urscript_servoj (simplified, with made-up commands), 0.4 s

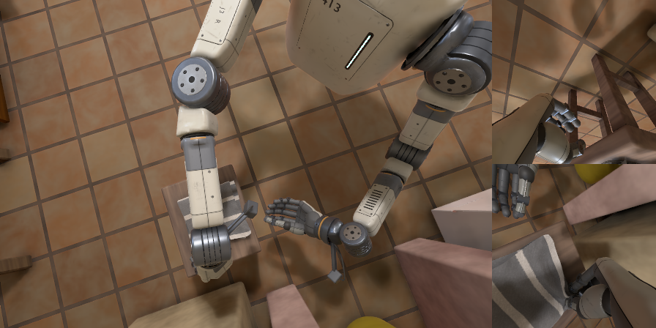R joints 79 -8 -81 38 -117 72 147, 568 22 334, 16 -55 -82, 31 82 -48, 0, tips 15 42 125, 22 53 126, 2 47 126, -13 47 121, -28 49 110. L joints 3 21 1 99 65 -86 132, 424 119 269, 47 -87 -14, 30 0 96, 20, tips 15 -29 124, 21 -65 126, 4 -64 125, -13 -65 122, -27 -67 109. Torso joints 14. Camera 431 51 977, -12 -10 -99, -60 80 -1
right: servoj([1.3738, -0.1356, -1.4106, 0.6588, -2.0337, 1.2614, 2.5606])
right: rq_move(255)
right: set_thumb([0.015, 0.042, 0.125])
right: set_index([0.022, 0.053, 0.126])
right: set_middle([0.002, 0.047, 0.126])
right: set_ring([-0.013, 0.047, 0.121])
right: set_little([-0.028, 0.049, 0.110])
left: servoj([0.0516, 0.3727, 0.0251, 1.7338, 1.1426, -1.5000, 2.3027])
left: rq_move(202)
left: set_thumb([0.015, -0.029, 0.124])
left: set_index([0.021, -0.065, 0.126])
left: set_middle([0.004, -0.064, 0.125])
left: set_ring([-0.013, -0.065, 0.122])
left: set_little([-0.027, -0.067, 0.109])
set_torso([0.014])

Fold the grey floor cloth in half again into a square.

right: servoj([1.3755, -0.1252, -1.4089, 0.6643, -2.0312, 1.2626, 2.5545])
right: set_thumb([0.019, 0.073, 0.108])
right: set_index([0.019, 0.032, 0.117])
right: set_middle([0.005, 0.038, 0.121])
left: servoj([0.0514, 0.3736, 0.0232, 1.7368, 1.1383, -1.5002, 2.3046])
left: rq_move(201)
left: set_index([0.021, -0.064, 0.126])
left: set_little([-0.028, -0.067, 0.109])
